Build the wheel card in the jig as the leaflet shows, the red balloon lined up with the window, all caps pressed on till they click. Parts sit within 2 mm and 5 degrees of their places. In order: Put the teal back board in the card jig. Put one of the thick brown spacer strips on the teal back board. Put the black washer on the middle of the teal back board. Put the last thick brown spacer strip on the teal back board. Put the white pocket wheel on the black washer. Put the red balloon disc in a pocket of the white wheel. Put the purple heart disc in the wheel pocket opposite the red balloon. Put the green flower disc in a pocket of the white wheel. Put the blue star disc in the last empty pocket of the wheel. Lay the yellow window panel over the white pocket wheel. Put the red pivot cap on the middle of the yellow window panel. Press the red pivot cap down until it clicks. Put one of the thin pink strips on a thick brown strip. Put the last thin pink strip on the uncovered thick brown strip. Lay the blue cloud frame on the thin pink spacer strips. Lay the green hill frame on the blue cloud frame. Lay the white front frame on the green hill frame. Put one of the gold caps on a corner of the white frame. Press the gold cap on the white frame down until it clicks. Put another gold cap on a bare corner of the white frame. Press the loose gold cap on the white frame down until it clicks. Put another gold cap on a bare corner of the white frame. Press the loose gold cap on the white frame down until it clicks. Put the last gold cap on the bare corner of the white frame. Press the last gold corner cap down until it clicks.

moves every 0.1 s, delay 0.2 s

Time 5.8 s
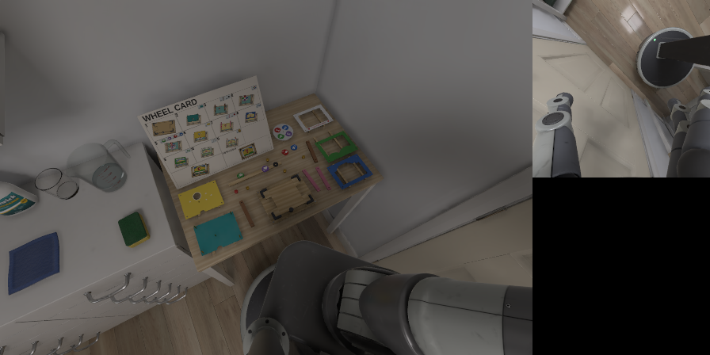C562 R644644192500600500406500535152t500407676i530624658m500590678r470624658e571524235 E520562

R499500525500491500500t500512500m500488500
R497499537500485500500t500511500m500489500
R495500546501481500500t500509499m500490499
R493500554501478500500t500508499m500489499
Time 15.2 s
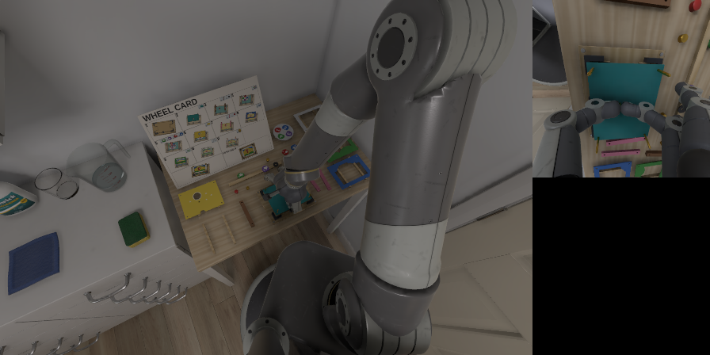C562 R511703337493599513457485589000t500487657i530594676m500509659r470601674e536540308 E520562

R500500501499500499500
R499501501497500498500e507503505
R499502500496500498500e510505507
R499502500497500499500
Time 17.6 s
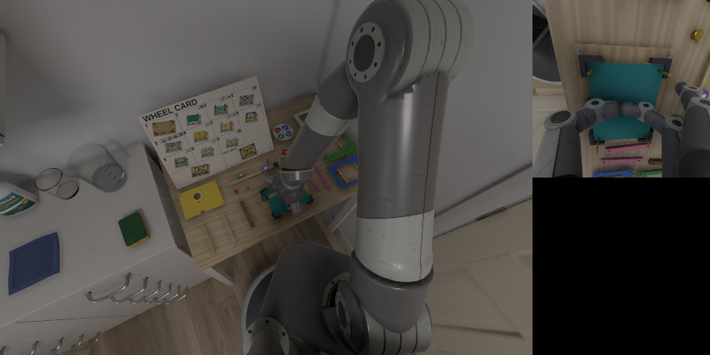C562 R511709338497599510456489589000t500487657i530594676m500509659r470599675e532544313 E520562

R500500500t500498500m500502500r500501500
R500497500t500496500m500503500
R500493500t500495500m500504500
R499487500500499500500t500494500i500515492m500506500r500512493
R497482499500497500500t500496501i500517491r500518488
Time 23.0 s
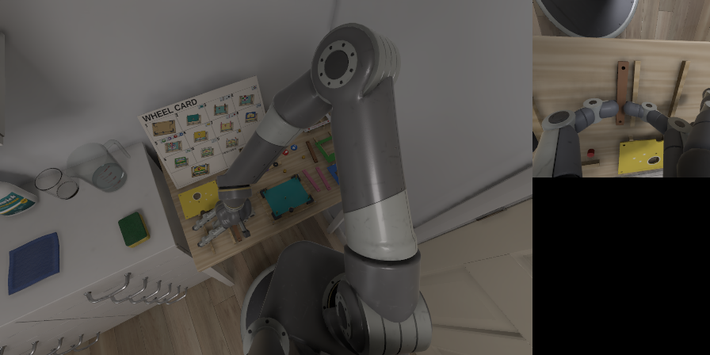C562 R464712315487599494410486459007t500483658i530624658m500513660r470624657e526560326 E520562

R500498500i500494505r500497503
R500495500i500495504r500497503
R501489500500501500500r500496503
R502483501i500497502r500494505
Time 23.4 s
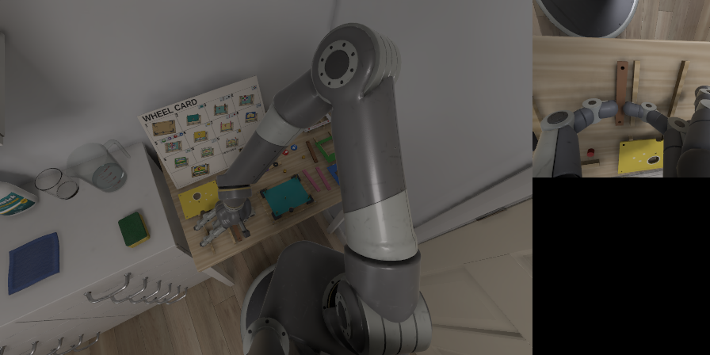C562 R464710315487599494410486459006t500483658i530615665m500513660r470619662e527560326 E520562

R507475504
R515470509500499500500e535484491
R529474519
R541482527500499500500
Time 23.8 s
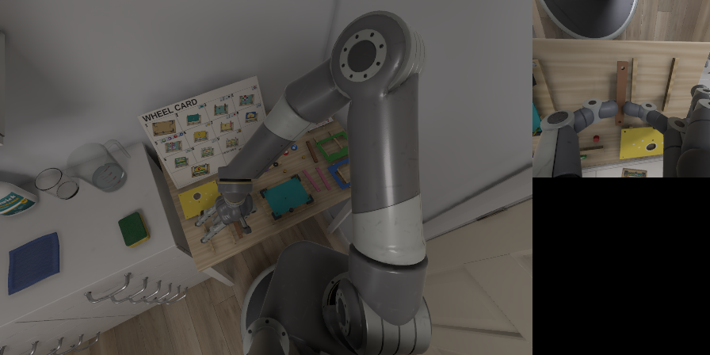C562 R469699318487599495410486459006t500483658i530613666m500513660r470614666e536553322 E520562

R545491529499498500500
R544498529
R538501526500499500500
R531501520
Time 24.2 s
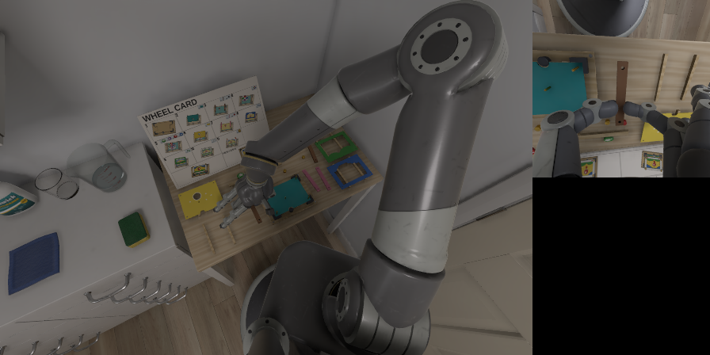C562 R486695329487599494411486457006t500483658i530613666m500513660r470613666e557551318 E520562

R521504513500499499500
R512508508
R505507504
R501502501
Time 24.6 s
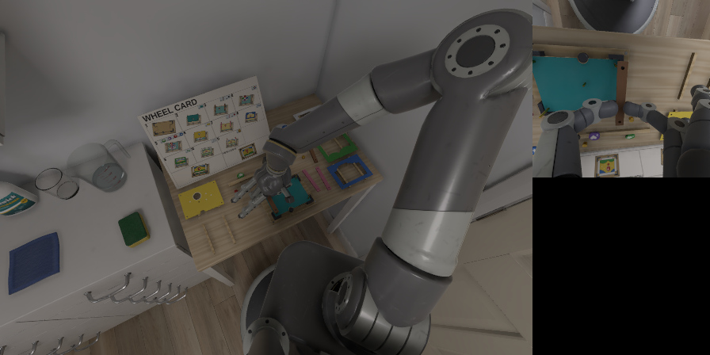C562 R496697335487599494411486456006t500483658i530613666m500513660r470613666e565553318 E520562

hold
hold
R499502501
R499505501
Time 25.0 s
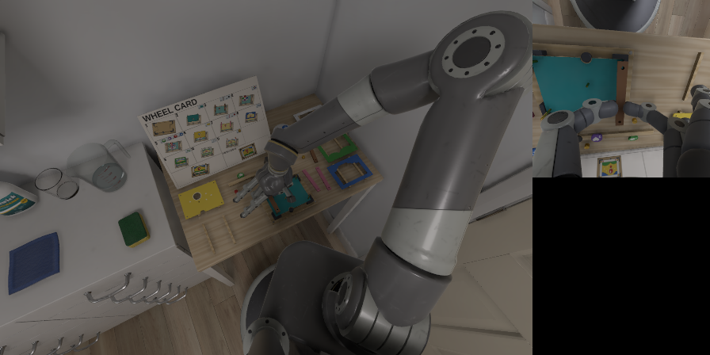C562 R496698336487599494411486456006t500483658i530613666m500513660r470613666e565553318 E520562

R499506500
R500507500
R501507500
R500507500
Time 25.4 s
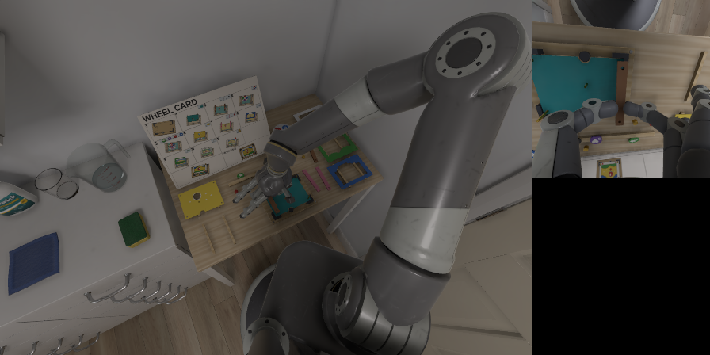C562 R496700336488599494411486456006t500483658i530613666m500513660r470613666e563555320 E520562

R500508500
R500508500
R500507500
R500507500e500506504
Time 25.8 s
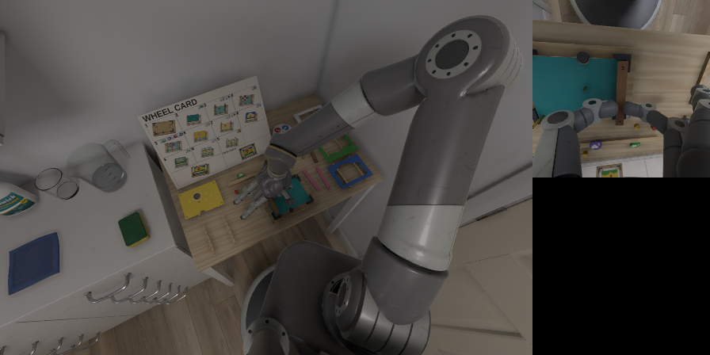C562 R496704336487599494411486456006t500483658i530613666m500513660r470613666e562557322 E520562

R500506500
R500504500
R501502499
R501501498
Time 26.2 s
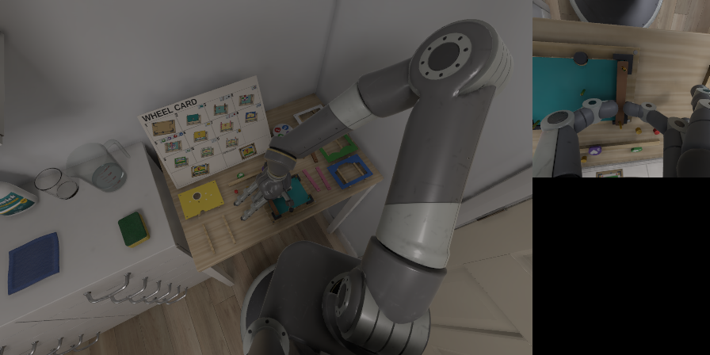C562 R496707336488599494411486456006t500483658i530613666m500513660r470613666e562559323 E520562

hold
R500501500
hold
hold
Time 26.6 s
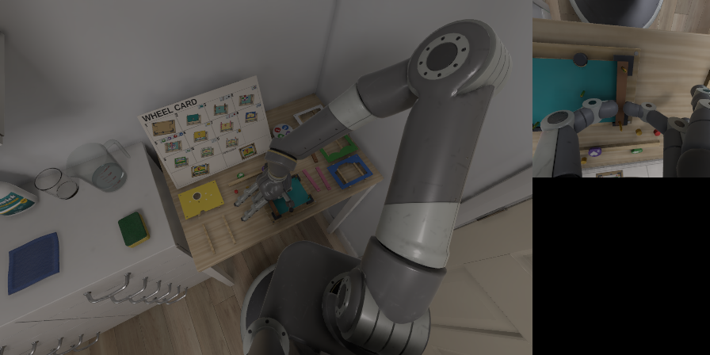C562 R496707336487599494411486456006t500483658i530613666m500513660r470613666e562559324 E520562

hold
Rt500501500m500498499
Rt500500499m500499500
Rt500498500m500502500
R500499500t500497500m500503500
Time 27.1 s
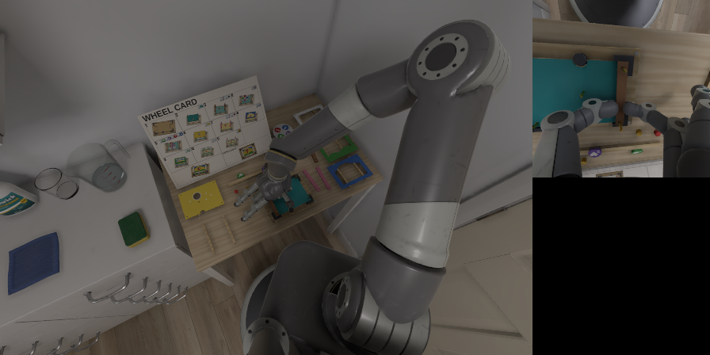C562 R496707336487599494411486456007t500483658i530613666m500513660r470613666e562559324 E520562

R500497500t500495500m500505500
R500493500t500493500i500506496m500508500r500505496
R500486501i500508494m500507500r500508493
R501481505500501499500i500509493r500509493
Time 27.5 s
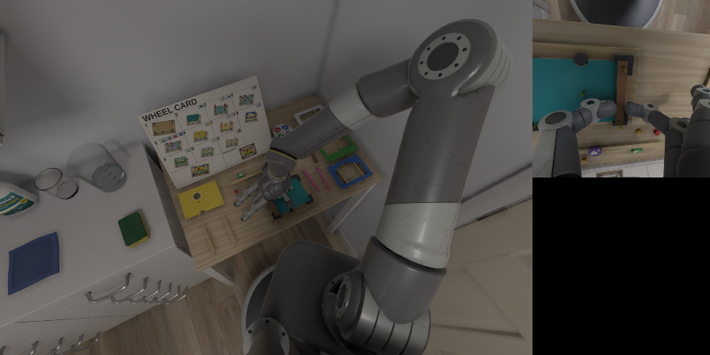C562 R496705336487599494411486456018t500478658i530616664m500519660r470615665e562558323 E520562

R504484519500504498500i500505495r500507494
R506490536501506497500i500505496r500504496
R507496548501508496500i500504496
R508499553501511494500r500505496
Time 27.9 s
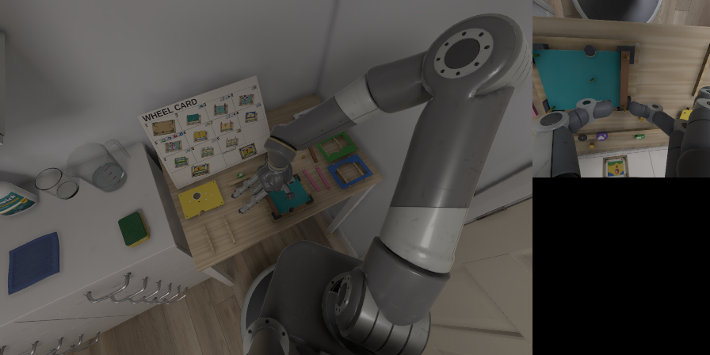C562 R498699347491599496408490462024t500475658i530621661m500522660r470621661e564556320 E520562

R508500553502511494500i500505496r500505496
R507501548503510495500i500503497e492513512
R507506539502507496500i500504496e493515513
R505512530502505497500i500501499e492515512
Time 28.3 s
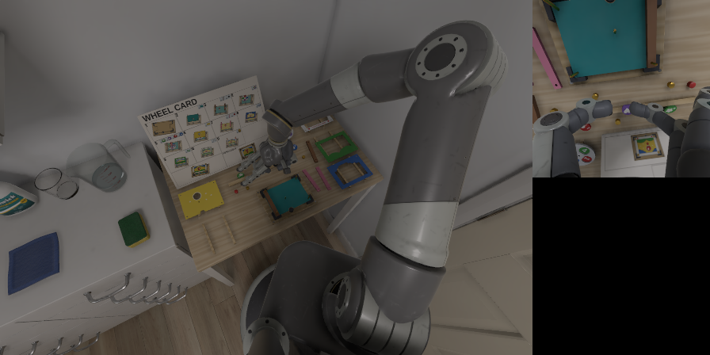C562 R502699367497600499403497476024t500475658i530623658m500522660r470624658e561561325 E520562

R502516517i500501499e493514510
R501516507e496510507
R501509501501500500500
hold
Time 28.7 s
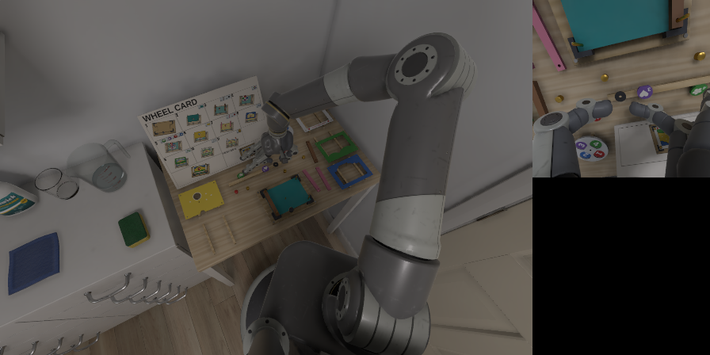C562 R503705376500600500402500480024t500475658i530624657m500522660r470624657e558568330 E520562

hold
hold
R499505500
R499511501
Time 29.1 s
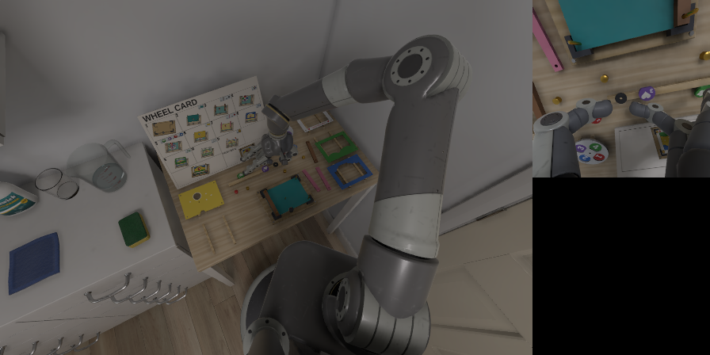C562 R503706376500600500402500481024t500475658i530625657m500522660r470624657e558568330 E520562

R499512501
R500510500
R501506499
hold
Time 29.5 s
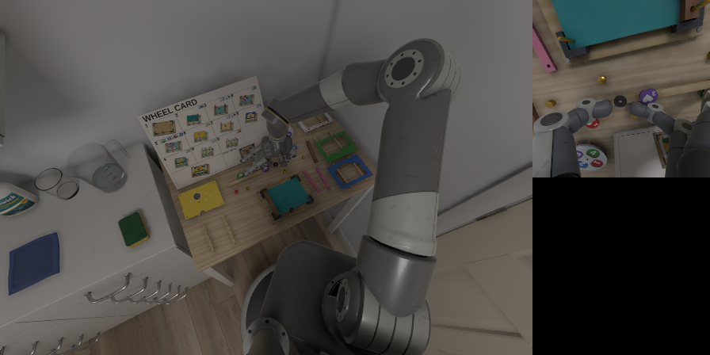C562 R503711376500600500402500480024t500475658i530625657m500522660r470624657e557571332 E520562

hold
R499500500t500504500m500495500
R499501500t500505500
Rt500505500m500495500
Rt500504500m500495500
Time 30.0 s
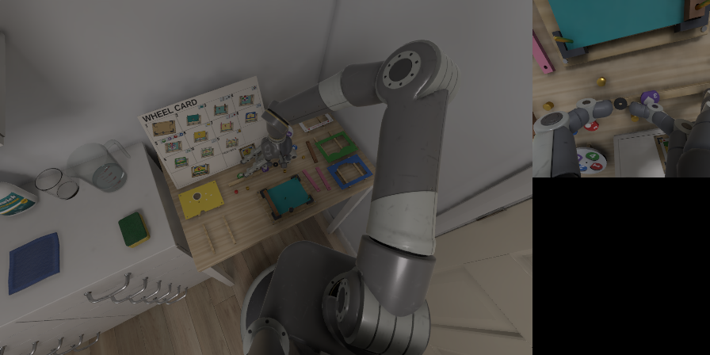C562 R503712376500600500402500480017t500478658i530625657m500519660r470624657e557572333 E520562

Rt500503500m500495500
Rt500503500m500495500
Rt500499499m500498499
Rt500500499i500495504m500497498r500497502
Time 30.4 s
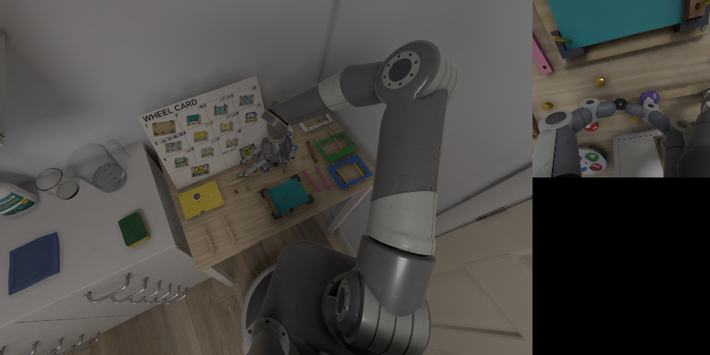C562 R503711376500600500402500480012t500480658i530625657m500516661r470624657e557572333 E520562

R501499500i500493506r500495504
R500495500t500503499i500493506m500496499r500494505
R500489499500501500500i500493505r500492506
R501483498500502500500i500493505m500497499r500492506
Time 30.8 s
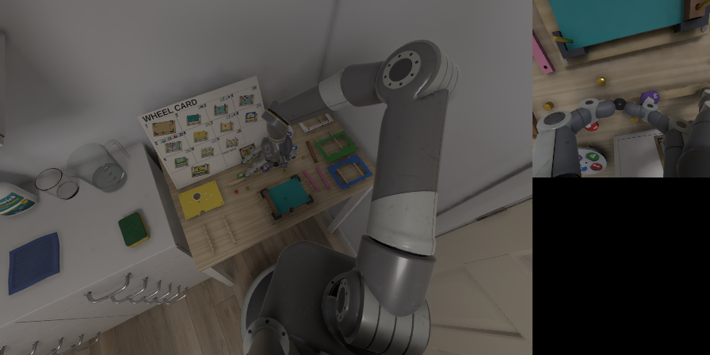C562 R503710376500600500402500481012t500479658i530618662m500515660r470619661e557571332 E520562

R502477492500509500500i500494504m500496498r500493505
R504475483500519500500i500496503
R505483474500530500500e485466479
R506494470499539500500e474467480
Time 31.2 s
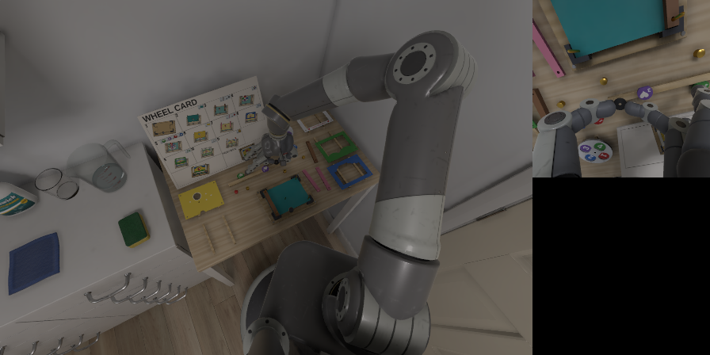C562 R504701372500600501400500496012t500479658i530612666m500515661r470612667e558562327 E520562

R506499471499543500500e478474483
R507500472500544500500e484480485
R508500471500545500500e485482485
R507500470499545500500e484483485
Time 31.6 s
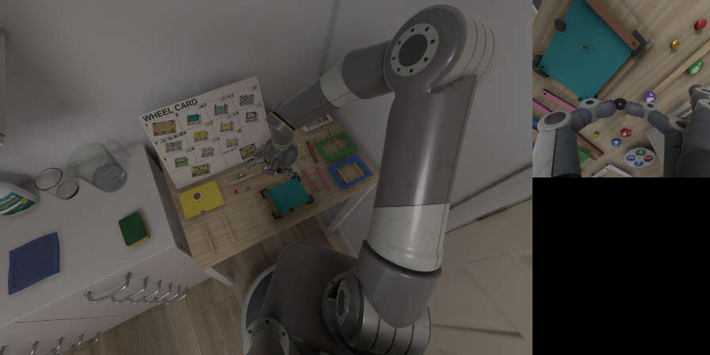C562 R507700359500600501418500557012t500479658i530611667m500515661r470612667e548550319 E520562

R506500471499544500500
R506500472500542500500
R506500473500536500500
R505500476499530500500
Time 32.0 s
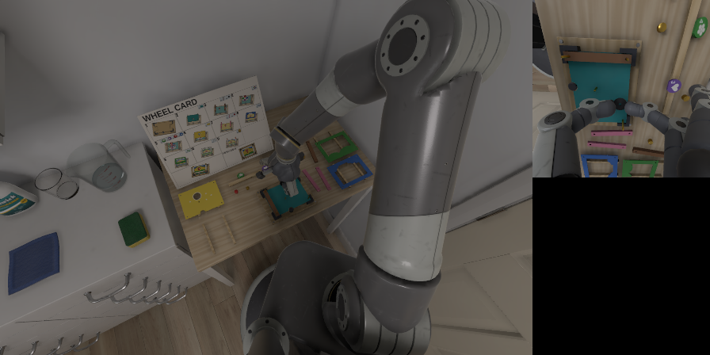C562 R509700346500600501472499596012t500479658i530611668m500515661r470612667e540543312 E520562

R504503483499521500500
R503508489500512500500
R502507494500506500500
hold
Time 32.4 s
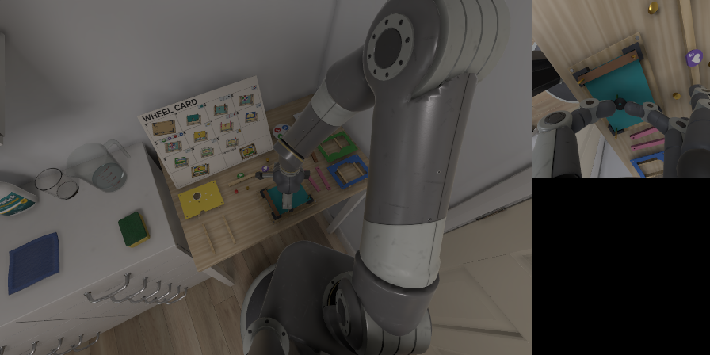C562 R511701338500600500506500600012t500479658i530611668m500515661r470612667e534540309 E520562

hold
R500502500
R500505500
R500507500
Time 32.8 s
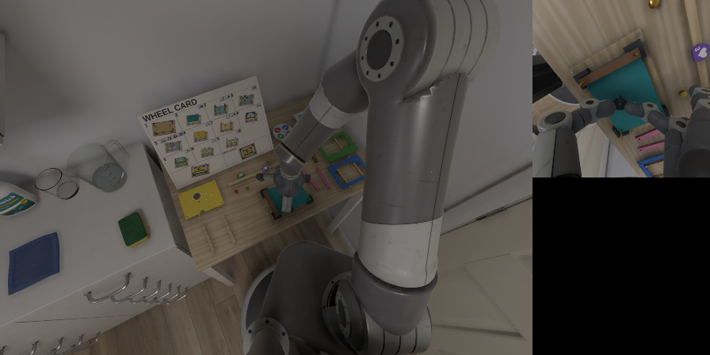C562 R511702338500600500507500600012t500479658i530611668m500515661r470612667e534541310 E520562

R501508500
R501508500
R500508500
R500508500
